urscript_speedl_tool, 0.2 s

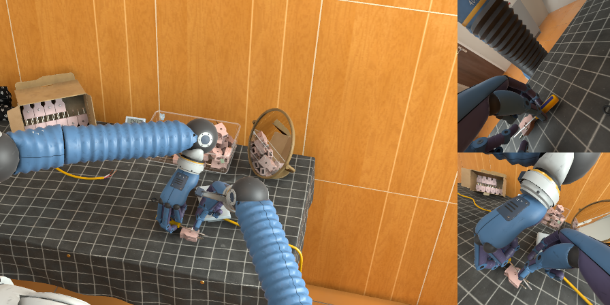R -35 1281 1294, -50 87 2, 5 0 100, 13, tips 15 18 145, 15 61 142, 6 33 83, -8 23 71. L -98 1301 1301, -1 100 1, 48 -1 88, 11, tips 15 -28 145, 24 -55 143, 6 -53 143, -9 -36 58. Camera 1936, 2 64 77, 100 -3 0

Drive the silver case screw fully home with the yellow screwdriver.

speedl(in_tool([0.000, 0.000, 0.000, 0.00, 0.00, 0.00]), a=5) # right
rq_move(217) # right
set_thumb([0.000, 0.000, 0.000]) # right
set_index([0.000, 0.000, 0.000]) # right
set_middle([0.000, 0.000, 0.000]) # right
set_ring([0.000, 0.000, 0.000]) # right
speedl(in_tool([0.000, 0.000, 0.000, 0.00, 0.00, 0.00]), a=5) # left
rq_move(254) # left
set_thumb([0.000, 0.000, 0.000]) # left
set_index([0.000, 0.000, 0.000]) # left
set_middle([0.000, 0.000, 0.000]) # left
set_ring([0.000, 0.000, 0.000]) # left
